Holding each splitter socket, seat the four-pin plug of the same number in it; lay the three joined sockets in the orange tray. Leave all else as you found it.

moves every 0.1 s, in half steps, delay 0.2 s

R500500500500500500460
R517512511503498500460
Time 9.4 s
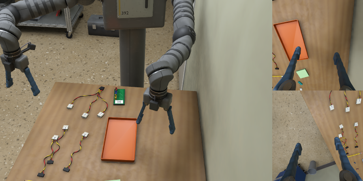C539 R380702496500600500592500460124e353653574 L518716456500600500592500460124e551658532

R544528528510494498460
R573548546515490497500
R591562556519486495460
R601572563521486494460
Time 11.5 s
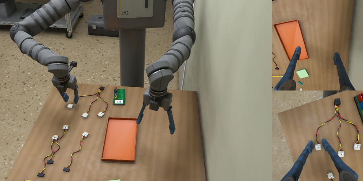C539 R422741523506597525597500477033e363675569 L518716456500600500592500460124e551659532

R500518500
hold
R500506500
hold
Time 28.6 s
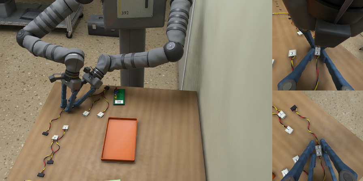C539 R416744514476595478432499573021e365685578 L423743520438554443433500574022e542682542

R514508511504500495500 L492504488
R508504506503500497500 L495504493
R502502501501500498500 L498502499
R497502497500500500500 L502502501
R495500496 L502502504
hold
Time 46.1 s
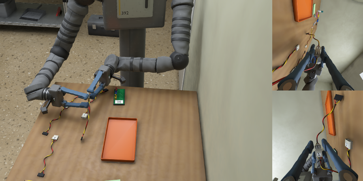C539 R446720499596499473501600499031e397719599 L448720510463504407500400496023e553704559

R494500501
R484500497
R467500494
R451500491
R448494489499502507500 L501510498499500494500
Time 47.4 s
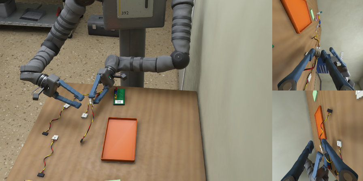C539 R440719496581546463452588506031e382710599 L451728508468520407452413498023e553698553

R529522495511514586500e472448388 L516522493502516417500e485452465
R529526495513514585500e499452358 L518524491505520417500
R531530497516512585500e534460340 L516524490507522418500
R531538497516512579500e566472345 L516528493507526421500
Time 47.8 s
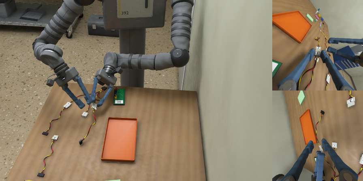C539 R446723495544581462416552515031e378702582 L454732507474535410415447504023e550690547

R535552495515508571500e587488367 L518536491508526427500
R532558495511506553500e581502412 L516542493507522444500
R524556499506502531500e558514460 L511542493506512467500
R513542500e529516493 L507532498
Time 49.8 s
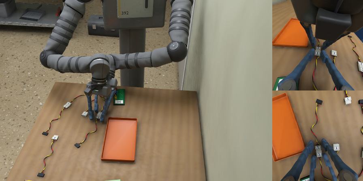C539 R455744494492595470403499525031e395704561 L458742505483553417402499520023e546681541

hold
R500504500500500500481
hold
hold
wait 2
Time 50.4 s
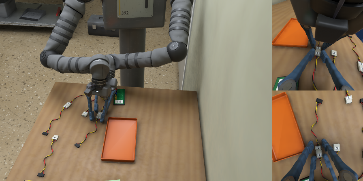C539 R455744494492595470403500524028e395704561 L458742505483553417402499520023e546681541

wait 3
R504506508 L502502491
R507508513501500498500 L504504485
R511508519 L505504481498498499500
R512510523503498497500 L505504478
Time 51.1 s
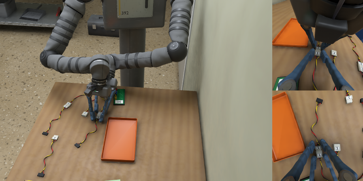C539 R455744494492595469403500525021e395704561 L458742505483553417402499520023e546680541

R514512524 L504504475
R514512524 L506504474
R513512526
R514512524
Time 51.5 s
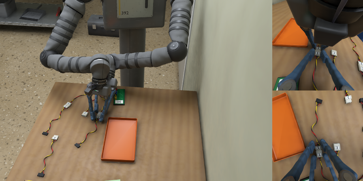C539 R455744495492594467403500525021e394704562 L458743505483553417402500520023e546680541

hold
R512512520
hold
hold
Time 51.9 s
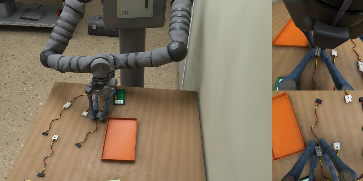C539 R455744495492594467403500525021e394704562 L458743505483554417402500520023e546680541

R507510513 L504504483
R505506507504500498500 L503502490
R502504501503500500500 L503502497499498502500
R498502496 L503502503
L502502504
L502502504500500500500
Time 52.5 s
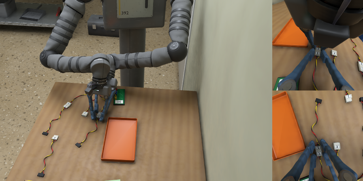C539 R456744495492594468403500525021e394704562 L458743505483553417402500520023e546681541

hold
hold
R500500497499500502510 L503500503500500500510
R501498498 L503498500
hold
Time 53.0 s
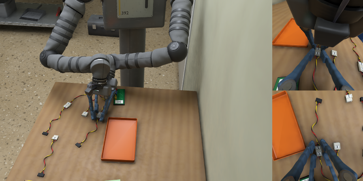C539 R456744495492595469403500524021e394704562 L458742505483553417402499519023e546681541

R500500500500500500500
R500500500
hold
R500500500
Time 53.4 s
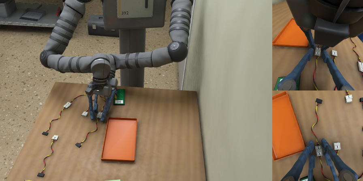C539 R456744495492595469403500524031e394704562 L458742505483553417402499519033e547681541

Re505506504
hold
hold
hold
R482478488 L484468500500502500500
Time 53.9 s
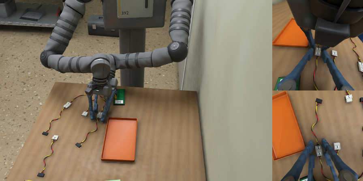C539 R456744495492595469403500524031e395704562 L459742505483553417402499519033e547681541

R461456471 L463440501500506500500
R429446448 L428434504500516500500
R409452434502498501500e457458486 L403456506501522498500
R392464423e457460493 L413488507500520497500
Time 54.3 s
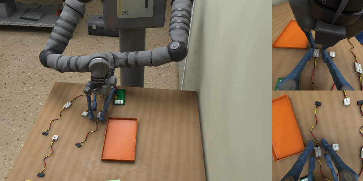C539 R453741493492595469403500524031e393703561 L456738505482553417402499521033e546679540

R386474418501498498500e461464497 L441514504
R384484417501498498500e467468496 L473522501500506500500
R384492417500498500500e475474496
R393502422
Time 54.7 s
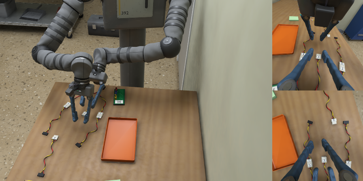C539 R434734479492595470403499523031e385694559 L442734505474553419405501531033e536675540

R404512431499498502500
R428522450
R452526467
R478520482
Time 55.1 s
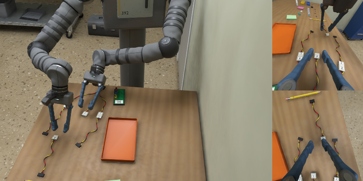C539 R416735466493595471402499522031e383691557 L441735506473553420405500532033e536675540

hold
R498504499
hold
R500500500
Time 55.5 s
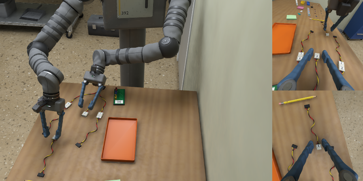C539 R411737463493595470402499522031e383691557 L441735506473553420405500532033e536675540

R500502500 L500502500
R500516500 L500516500
R500530500 L500530500e500522510
R502536501 L500536500e503532515
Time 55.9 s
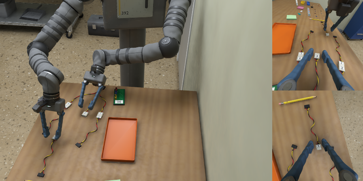C539 R411738463492595470402499522031e383691558 L441736506473553420405500532033e536675540

R500532500 L502532501e506534515
R500522500 L502522501e504524511
R500514500 L499516502
R500508500
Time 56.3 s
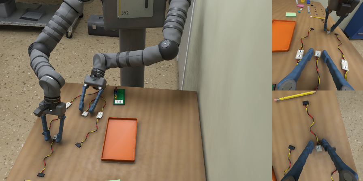C539 R411744463492595470402499522031e384693558 L441742506473553420405500532033e536680543

hold
L500502500
R499504502500500500481 L500502500500500500480
hold
hold
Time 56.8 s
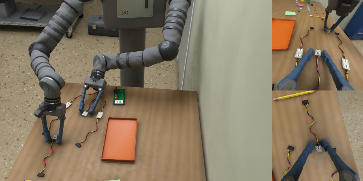C539 R411744463493595470402499522031e384693559 L441742506473553420405500532033e536681543

hold
hold
hold
hold
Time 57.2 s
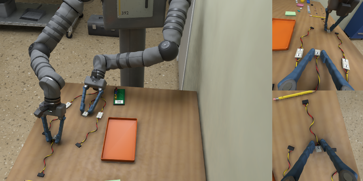C539 R411744463493595470402500522021e384693559 L441743506473553420405500532023e536681543

hold
R505478507
R513454518
R533434539500504500500
R552436560500506500500e487494507
R568454578501510498500e493502512
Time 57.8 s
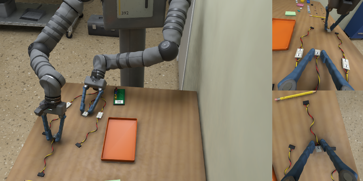C539 R413740465492595469402499522021e382692559 L441743506473553420405500532023e536681543

R575476589503510500500
R577502593503512500500
R577522590503510500500
R565544575503508500500
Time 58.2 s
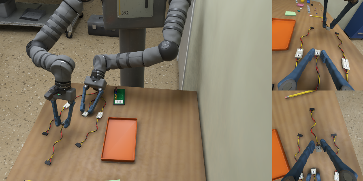C539 R424732478491595469404500527021e380693562 L441743506473553420405500532023e536681543

R550556559503506500500
R531556535e517532524
R516544518
R507528508
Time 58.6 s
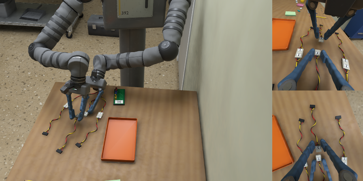C539 R434738490489595470405499532021e382696565 L441743506473553420405500532023e536681543

hold
hold
hold
hold
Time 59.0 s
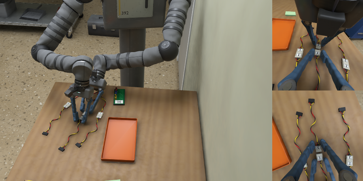C539 R436744492489595471405499532021e383699567 L441743506473553420405500532023e536681543

R503500503 L503502500
R503502505497500500500
R505502507
R505500507
R504500508
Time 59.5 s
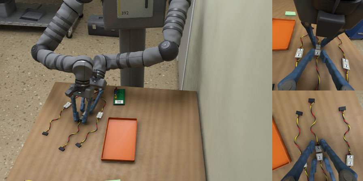C539 R436744493489595470405499532021e383699568 L441743506473553420405500532023e536681543

R504500508
R502502510 L501502498
R504502508502498501500 L503502497
R505504509503498500500 L502502494
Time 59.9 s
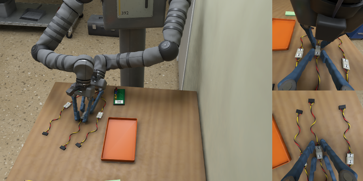C539 R437744494489595470405500532021e383700568 L441743506473553420405500532023e536681543

R505506509 L502502491
R505506509
hold
hold
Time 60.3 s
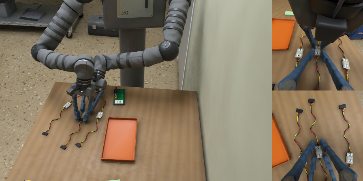C539 R437744495489595470405499532021e383700569 L441743506473553420405500532023e537681543

R506506512 L502504488
R509508515 L503504484
R511510519504498498500 L501504480498498499500
R512510520 L503506477
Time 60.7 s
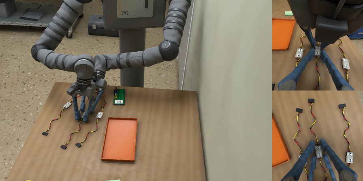C539 R437744495489595470405499532021e383700569 L441743506473553420405500532023e537681543

R512512523 L502506476
R514512524 L503506474
R514512524
R515512523 L501506473
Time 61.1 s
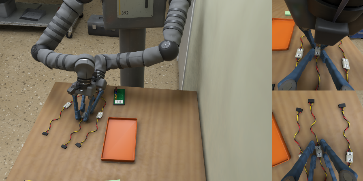C539 R438744496489594469405499532021e383700569 L441743506473554420405500532023e537681543

hold
R512512517
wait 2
R508508512 L502504481
R503506505504500498500 L502502488497498500500
R500504500503500500500 L503502497
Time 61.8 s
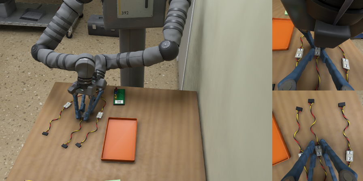C539 R438744497489595469405499532021e383700569 L441743506473554420405500532023e537681543

R498502496500500500500 L502502501499500502500
R497502495 L502502504
hold
hold
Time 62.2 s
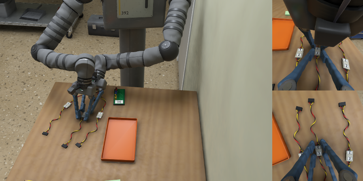C539 R438744496489595470405499532021e383700569 L441743506473553420405500532023e537681543

hold
R498500496499500502510 L502500501500500500510
R501500498 L503498500
hold
R500500500
L501498498
hold
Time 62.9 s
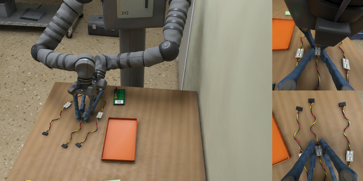C539 R438744496489595470405499532023e383700569 L441742506473553420405500532033e537681543

hold
hold
hold
R501486493 L516484521
R504472488 L537468543500498500500
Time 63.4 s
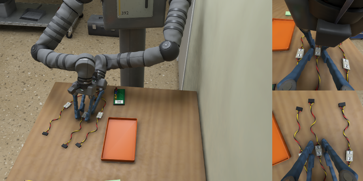C539 R438744496489595470405499532031e383700569 L441742506473553420405500532033e537681543

R519454489503498500500e514492470 L572456558503488500500
R536448500503494500500 L599454556506474499500
R554452513504492498500 L620458548506458499500
R566464523504490498500 L631466541506446499500e548604572
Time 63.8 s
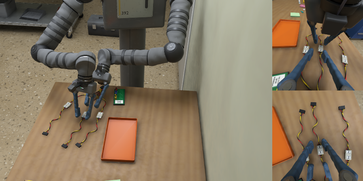C539 R441738495490595471405499530031e384698565 L452736514477555419404499527033e546685544

R570482531504490498500 L637472534504436498500
R567496531504490498500 L641474526503430497500
R554510528 L645478521498424496500e490646682
R539518521503496500500 L648482517495420496500e468628700
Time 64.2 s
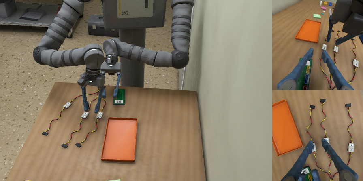C539 R451733499492596472403499525031e388698560 L471731520500558418400498499033e552698553

R524522514 L646488517492420494500e453596686
R514522508 L632492514489428491500e449560649
L591496512491450492500e463530594
Le479512545
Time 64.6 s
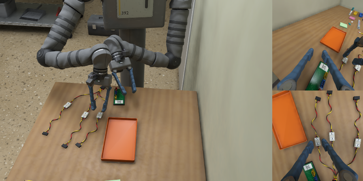C539 R458737503493596473403499523031e393700559 L498727523540556428413499451033e547723589

hold
hold
R500500500 L502500501498498499500
hold
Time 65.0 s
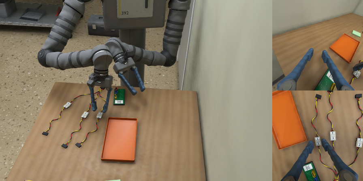C539 R458738503493596473403499523031e393701559 L504727524549554431419500442033e544724595

R500504500 L500500500
R500516500e506514512
R500530500e509520520
R500534500
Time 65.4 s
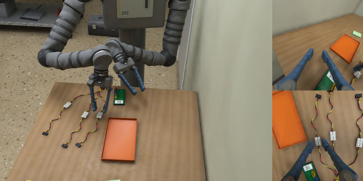C539 R458738503493596473403499523031e393701559 L504727524550553431419500441033e544724595

R500532500
R500522500
R500516500
hold
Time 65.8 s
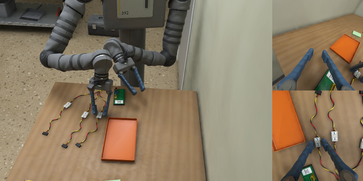C539 R458743503493596473403499523031e394704562 L504727524550553431419500441033e544724595

hold
hold
R500504500500500500481
hold
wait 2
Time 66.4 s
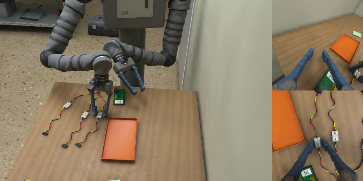C539 R458744503493596473403500523031e394705563 L504727524550553431419500441033e544724595

hold
hold
R503472493486500499500
R509442482468498498500
R527414460454494496500
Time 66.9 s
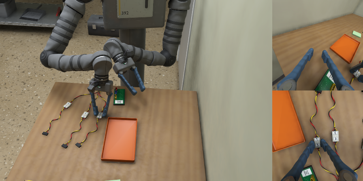C539 R458744503493596473403500523023e394705563 L504727524550553431419500441033e544724595

R545410438448490497500
R561422418454482499500e532500469
R572438407463476504500
R579464399478472508500
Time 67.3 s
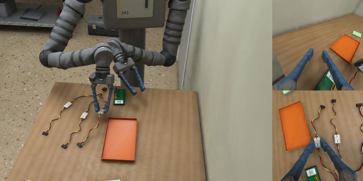C539 R462733497496588452402506520023e394704563 L504727524550553431419500441033e544724595

R581482396491472508500
R582506399508472509500
R578526403524472509500
R568546419539478509500
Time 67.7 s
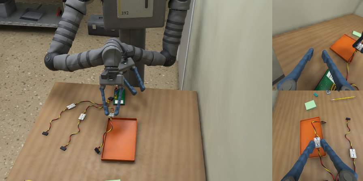C539 R477725478502580439400504502023e406701549 L504727524550553431419500441033e544724595

R555560439549484506500
R535558466546492504500
R518548484537496502500
R507530498
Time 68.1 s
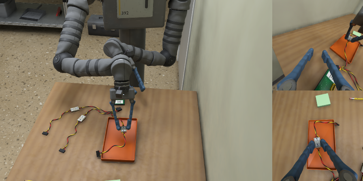C539 R488733465503591459400499490023e421693537 L504727524550553431419500441033e544724595

R503514500510500500500
hold
hold
hold
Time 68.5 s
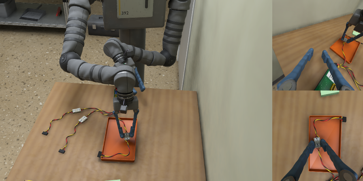C539 R489738464503596471401500489023e425692535 L504727524550553431419500441033e544724595

hold
hold
hold
hold
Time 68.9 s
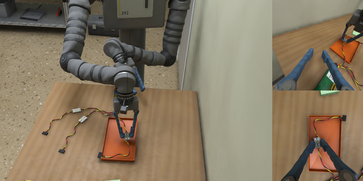C539 R489738464503596472401500489023e425692535 L504727524550553431419500441033e544724595

hold
hold
hold
hold
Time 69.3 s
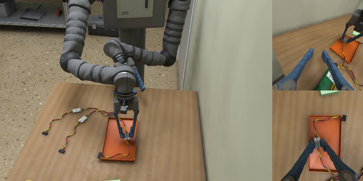C539 R489738464503596472401500489023e425692535 L504727524550553431419500441033e544724595

R500502500
R500512500
R500522500
R500526500
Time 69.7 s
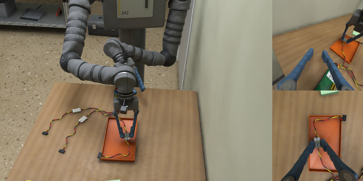C539 R489738464503596472401500489023e425692535 L504727524550553431419500441033e544724595

R500522500
R500516500
R500510500500500500510
R500504500500500500508
